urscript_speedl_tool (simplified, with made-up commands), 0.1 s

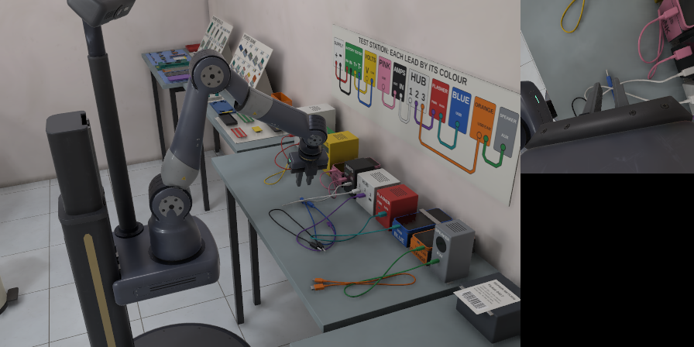R 101 759 1461, -11 91 40, 97 1 24, 22. Base. Camera 1638, -2 45 89, 100 4 0

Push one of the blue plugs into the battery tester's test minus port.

speedl(in_tool([-0.010, 0.002, 0.031, 0.03, -0.02, -0.04]), a=5)
rq_move(205)
set_base([0.000, 0.000, 0.00])
